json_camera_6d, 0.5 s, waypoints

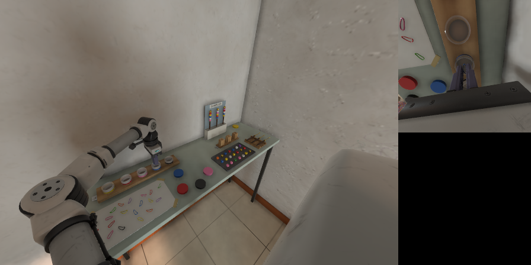R -235 157 713, 0 86 51, -66 -38 65, 9. Base. Camera 551, 0 -86 -51
{"arm": {"position": [-0.235, 0.157, 0.713], "rotation": [-0.756, 0.331, -0.565, -0.655, -0.382, 0.652], "gripper": 0.009}, "base": [0.000, 0.000, 0.000]}

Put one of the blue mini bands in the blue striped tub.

{"arm": {"position": [-0.235, 0.167, 0.719], "rotation": [-0.757, 0.333, -0.563, -0.654, -0.385, 0.651], "gripper": 0.007}, "base": [0.000, 0.000, 0.000]}
